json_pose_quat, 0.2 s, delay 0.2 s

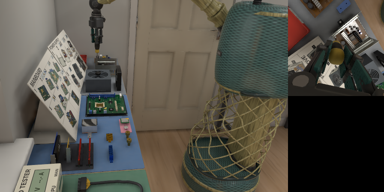R 932 -286 218, 0 0 -100, -63 78 0, 28. Base. Camera 808 1332 638, -12 -88 -45, -99 10 7
{"arm": {"position": [0.932, -0.286, 0.218], "rotation": [0.002, 0.335, -0.942, 0.001], "gripper": 0.028}, "base": [0.000, 0.000, 0.000]}

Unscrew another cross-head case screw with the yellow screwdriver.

{"arm": {"rotation": [0.003, 0.295, -0.955, 0.001], "gripper": 0.000}}
